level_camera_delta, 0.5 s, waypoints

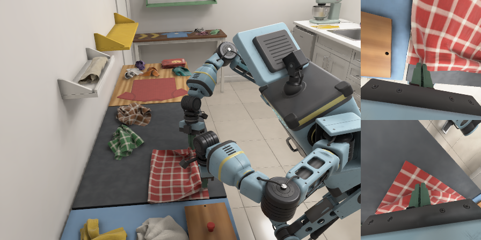R 25 751 1157, 0 98 -22, 81 -13 -57, 2. L 64 754 896, -2 99 14, -8 -14 99, 2. Base. Camera 1600, -2 46 89, 100 4 0

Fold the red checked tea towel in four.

R501501501500500500498 L501503501499500499498 B500500500
